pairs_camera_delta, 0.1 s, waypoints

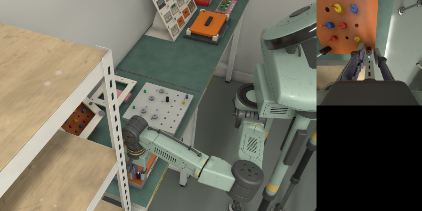R -73 249 1223, 0 71 71, 92 28 -28, 24. Base. Camera 1094, 0 -71 -71

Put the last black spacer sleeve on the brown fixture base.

position x=+1 y=-33 z=-24 | base forward=+0 left=+1 turn_left=+0.0
